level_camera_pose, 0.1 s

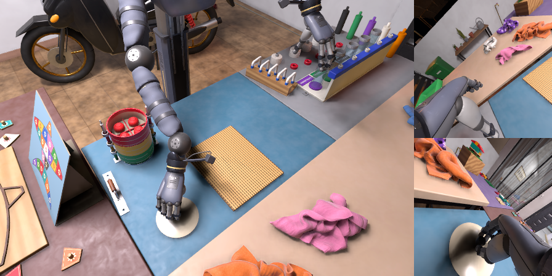R -91 782 351, -4 97 -22, -17 -23 -96, 16, tips 15 32 124, 21 65 126, 3 62 125, -12 58 122, -28 59 109. L 341 475 748, 0 100 0, -56 0 83, 96, tips 15 12 123, 21 -106 124, 4 -106 125, -13 -107 122, -28 -104 102. Base. Camera 818, 1 76 65, 100 -1 0
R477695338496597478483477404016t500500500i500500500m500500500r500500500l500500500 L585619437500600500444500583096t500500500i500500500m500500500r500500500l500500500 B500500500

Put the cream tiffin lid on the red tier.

R477695338496597478483477404002t502516495i499490497m501495498
